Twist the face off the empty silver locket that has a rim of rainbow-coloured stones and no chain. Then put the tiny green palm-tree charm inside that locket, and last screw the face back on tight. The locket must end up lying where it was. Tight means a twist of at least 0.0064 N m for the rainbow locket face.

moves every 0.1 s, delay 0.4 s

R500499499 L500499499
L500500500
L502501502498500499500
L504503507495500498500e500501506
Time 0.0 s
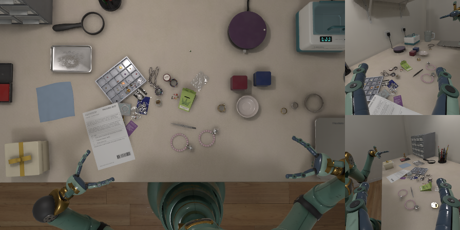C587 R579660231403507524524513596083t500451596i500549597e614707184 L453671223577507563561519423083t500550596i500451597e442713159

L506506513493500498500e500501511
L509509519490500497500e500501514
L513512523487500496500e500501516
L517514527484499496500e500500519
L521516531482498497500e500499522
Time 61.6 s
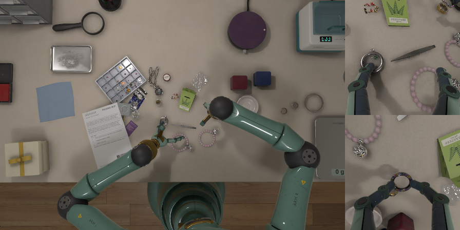C587 R536718264500600501423500564018t500485596i500514596e590669230 L501724247553573543580476444082t500550596i500457598e427690190

L495477501501498501500i500501501
L484475503502496502500
L471479506503493503500
L461489509503490504500
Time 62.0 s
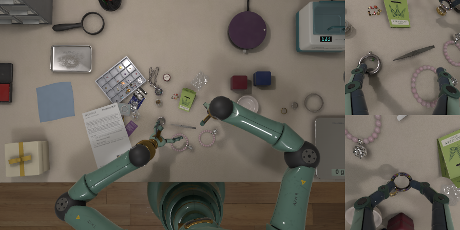C587 R536718264501600501423500564018t500485596i500514596e590669230 L500720247553573543580476445083t500550596i500449596e427688191

R494499498500499500500 L456497510504489504500
R483499497500498500500 L456501510505489505500
R471499495500498501500 L460501509505489505500
R460499494500498501500 L465501508505489505500
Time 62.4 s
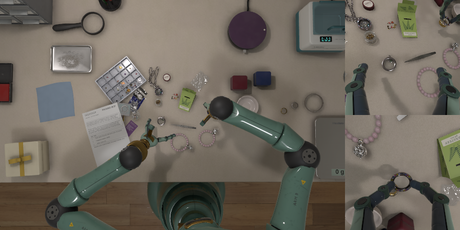C587 R536718264501600501423500564018t500485596i500514596e590669230 L488712250545574551586481452083t500550596i500451597e422680186

R454499494500498500500 L470501506505489504500
R453499493500497500500 L474500505506489504500
R456499493500497500500 L480500504506489504500
R461499494500498500500 L486500503506489504500
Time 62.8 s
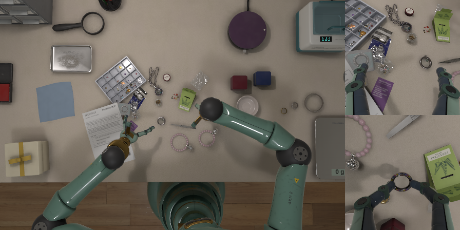C587 R524718262500600500421500562018t500485596i500514596e580669232 L471713255530572562593490466083t500550596i500451597e418673179

R466499495500498501500 L491499502504491503500
R472499495500497501500 L496499500502495502500
R478499496500497500500
R483499497500498500500
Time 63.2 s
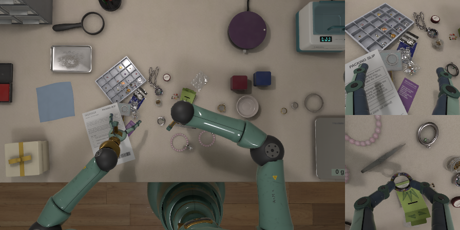C587 R505718260500600500419500559018t500485596i500514596e562669233 L461713257515568572598498481083t500550596i500451597e417671177

R489499497500498500500
hold
hold
hold
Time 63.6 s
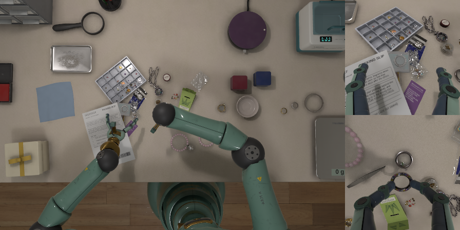C587 R494718259500600500417500556018t500485596i500514596e552669232 L459713257511567574599500485083t500550596i500451597e417671177

R501499499
hold
L501500499
hold
hold
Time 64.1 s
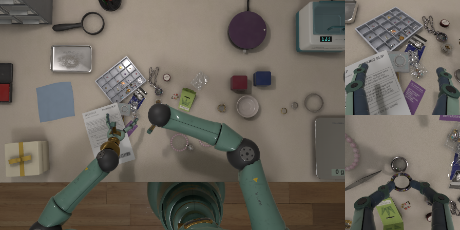C587 R493718259500600500416500555018t500485596i500514596e550669231 L460713257511567574599500485083t500550596i500451597e417671177

hold
R500505494
R498511490500499501500
R499513491500498501500
R500512494
R501510497500499500500
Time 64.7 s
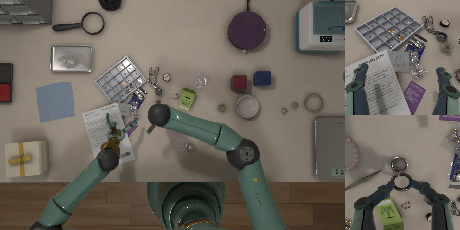C587 R493718258500600500416500555018t500485596i500514596e550670231 L460714258511567574599500485083t500550596i500451597e417671177

R500507498
R501504499
R501502499
R501502499
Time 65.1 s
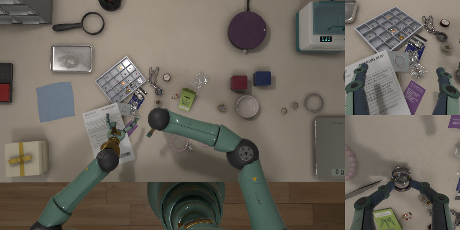C587 R492724255499600499415500553018t500485596i500514596e551673231 L460714258511567574599500485083t500550596i500451597e417671177

hold
R501501498
hold
hold
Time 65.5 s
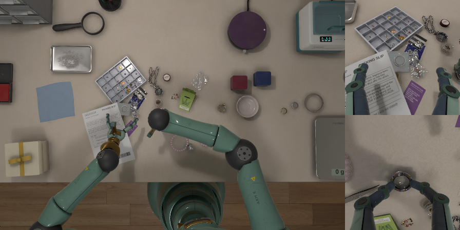C587 R492726256499600500415500553018t500485596i500514596e550674231 L460714258511567574599500485083t500550596i500451597e417671177

hold
hold
hold
R501501499
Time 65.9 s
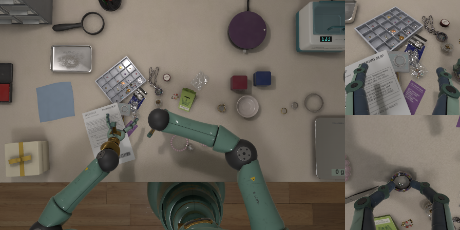C587 R492726255499600500415500553018t500485596i500515596e550674231 L460714257511567574599500485083t500550596i500451597e417671177

R501501499500501500500
R501502499500508500500
R501502499500517500500
R501501499500533500500
R501501499500547500500 L501499499
